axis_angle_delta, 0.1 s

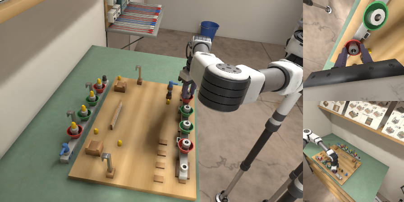R 539 -127 94, 1 0 -100, 71 71 0, 38. Base. Camera 638 628 652, 5 -77 -64, -99 -14 9

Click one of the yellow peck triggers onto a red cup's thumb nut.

position: 0.1 0.0 1.3; rotation: 0.07 -0.29 -0.96 0.1
